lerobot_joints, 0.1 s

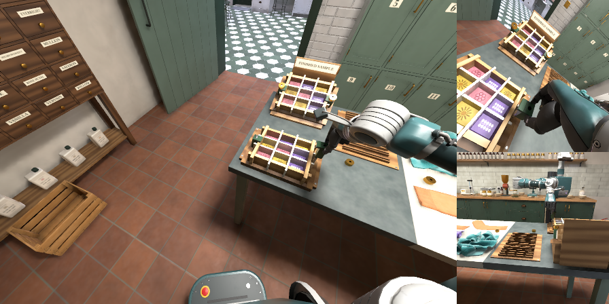R joints 77 90 -79 126 53 -73 74, 454 -371 136, 3 2 -100, 86 -51 2, 12, tips 15 27 124, 15 63 125, 7 44 68, -10 40 61, -20 36 58. Torso joints 640. Base. Camera 127 -13 555, 63 -6 -78, -10 -99 0
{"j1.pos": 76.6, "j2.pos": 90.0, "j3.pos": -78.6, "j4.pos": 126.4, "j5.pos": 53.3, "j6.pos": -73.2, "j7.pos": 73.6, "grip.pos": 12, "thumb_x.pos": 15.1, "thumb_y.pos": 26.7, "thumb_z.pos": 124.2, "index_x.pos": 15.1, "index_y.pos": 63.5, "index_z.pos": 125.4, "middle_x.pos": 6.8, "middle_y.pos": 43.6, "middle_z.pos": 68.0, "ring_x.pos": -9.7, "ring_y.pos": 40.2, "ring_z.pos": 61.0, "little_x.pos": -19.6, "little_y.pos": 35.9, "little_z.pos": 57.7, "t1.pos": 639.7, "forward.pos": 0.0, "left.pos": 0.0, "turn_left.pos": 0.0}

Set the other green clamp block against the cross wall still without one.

{"j1.pos": 75.7, "j2.pos": 90.1, "j3.pos": -79.2, "j4.pos": 126.3, "j5.pos": 52.2, "j6.pos": -71.7, "j7.pos": 74.6, "grip.pos": 0, "thumb_x.pos": 17.2, "thumb_y.pos": 51.1, "thumb_z.pos": 116.7, "index_x.pos": 19.0, "index_y.pos": 40.3, "index_z.pos": 116.7, "middle_x.pos": 6.7, "middle_y.pos": 43.5, "middle_z.pos": 68.4, "ring_x.pos": -9.9, "ring_y.pos": 40.3, "ring_z.pos": 60.5, "little_x.pos": -18.9, "little_y.pos": 35.9, "little_z.pos": 58.1, "t1.pos": 639.7, "forward.pos": 0.0, "left.pos": 0.0, "turn_left.pos": 0.0}
